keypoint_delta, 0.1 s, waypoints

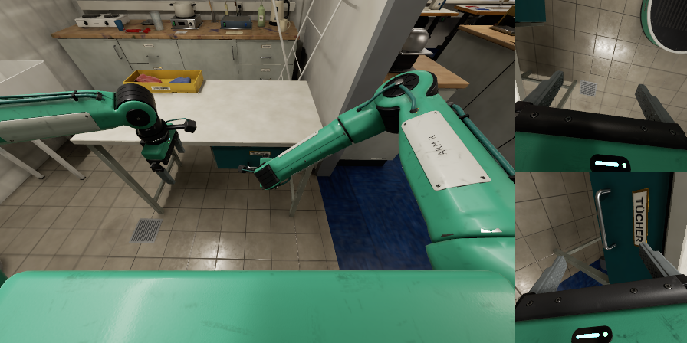R 33 595 473, 0 73 68, 1 -68 73, 110. L -256 410 351, 0 100 8, -1 8 -100, 110. Base. Head 0 52. Camera 1383, 0 79 62, 100 0 0

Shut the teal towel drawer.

R534441466501505474503524490 L500500500501501502500499502 B499500500 E505500
